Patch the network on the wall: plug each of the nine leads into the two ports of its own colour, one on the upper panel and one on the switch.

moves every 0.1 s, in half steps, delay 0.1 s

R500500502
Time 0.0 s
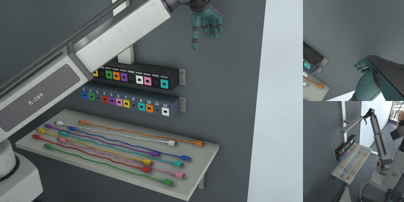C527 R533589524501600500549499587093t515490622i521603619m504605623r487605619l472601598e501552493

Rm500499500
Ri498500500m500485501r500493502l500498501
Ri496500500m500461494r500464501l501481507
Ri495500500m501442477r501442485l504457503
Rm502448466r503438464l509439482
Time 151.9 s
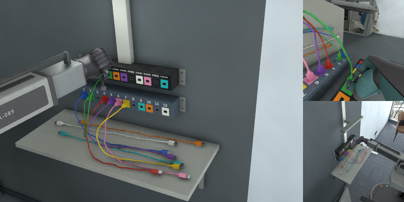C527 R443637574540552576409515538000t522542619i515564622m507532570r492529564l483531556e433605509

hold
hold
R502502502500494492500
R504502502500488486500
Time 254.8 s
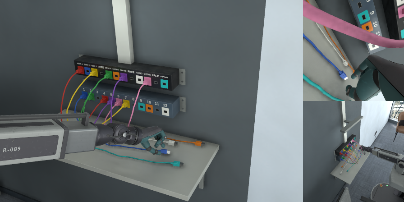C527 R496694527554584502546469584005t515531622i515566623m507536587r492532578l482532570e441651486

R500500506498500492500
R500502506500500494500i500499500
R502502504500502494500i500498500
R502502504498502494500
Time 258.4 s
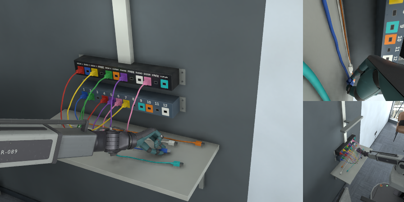C527 R497701536575565491537470588000t515534623i516563622m506536587r492531579l482532571e435664498

R504504506482502505500i501493499m500498496l501499496
R504506510474500509500m500498496r500499496l501499496
R504506512470500511500m500498496r500499496
R504506510472500511500
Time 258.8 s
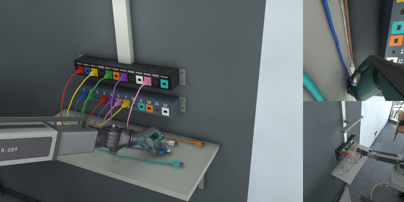C527 R497702536573566484538480590000t514535622i516562622m506535583r492530575l483531566e436662501

R502506510476500509500t501504499m500500497r500499496l500500499
R500506508482498507500
hold
hold
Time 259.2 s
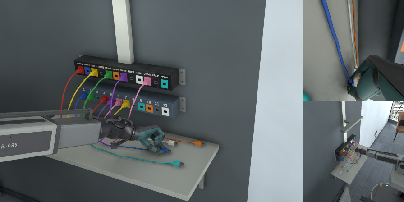C527 R497702538569567472538499592000t513534622i516560622m506534579r492529572l483531564e439659508

R502502500
Rt503505498i500497499l501500500
Rt504509497i501493498r500501498
Rt504516494i502486496m500499498r500500497l501500499
Rt505523491i504478493m500499496r500500496l501500497
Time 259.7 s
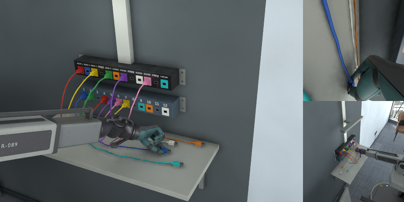C527 R497702538569567472538500592000t514534622i516561622m506534579r492529571l483531564e439658508

Rr500499496l501500497
Rt505522491i503478492m501499496r500499496l501500497
Rt505522490m501499496r500499496l501500497
Rt506522490m500499496
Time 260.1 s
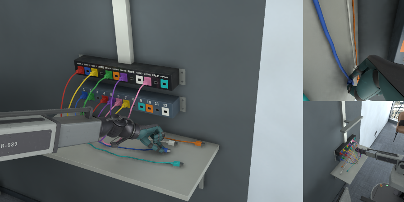C527 R498701538569567472538499592000t513536622i521559622m507533575r492529568l483531560e439658508

Rt506519492i500480492l500500499
R502506500t503508497i500492498m500500501r500501500
R502506500t500499500i501500500m500501502r500500502l500500501
R502506500i500501500
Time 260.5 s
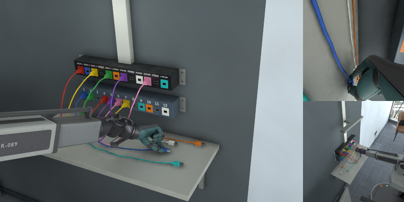C527 R497701538569567472538499592000t514536622i521559622m507532571r493528565l483531558e439658508

R502504500r500500501
R502502500502502502500t500501499i500502500m500500501
R502498498508502506500t500499500i500503501
R502490494516504513500t501495499i499508501m500500503r500500502l500500502
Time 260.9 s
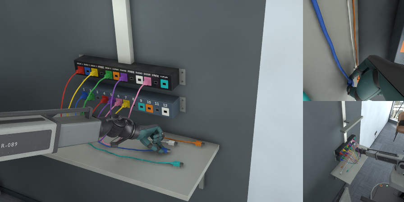C527 R497702538569567472539499592000t513533622i520560622m507533573r493528567l483531559e439657508

R502482490521504517500t502493500i498510501m500502508r499500503l500500506
R501478482527504519500t502495500i497506500m500503509l500500505
R501480472529504521500i497502500m500503508r499500503l500500506
R499482464529504521500i497499499m499502506r500501503l499502507
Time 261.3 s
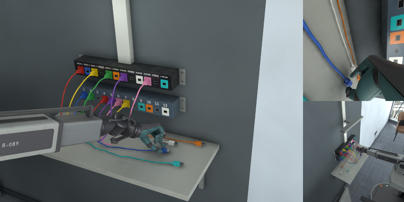C527 R497699536560578481541490591009t515527622i518569623m507534580r492529570l483530562e441653502

R497484458529506521500i498499500r500501503
R495486456525506519500r500501503l500502505
R497490460522504515500m500500501r499501503
R499494472516502511500
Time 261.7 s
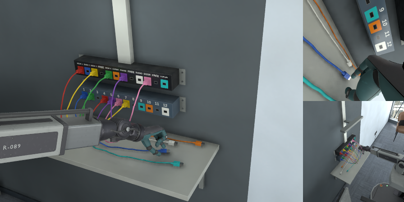C527 R496696528548588496547479586010t515526622i515568623m506536586r492530575l482532569e443649489

R499496482510502506500r500501502
R498500492504500504500r500501501
R500500498502500502500
hold
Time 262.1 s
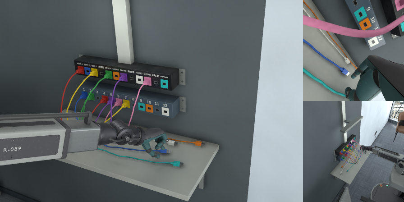C527 R495695524543590503549474583010t515526622i515568623m506536587r492531578l482532570e444648483

Rl500500501
hold
hold
hold
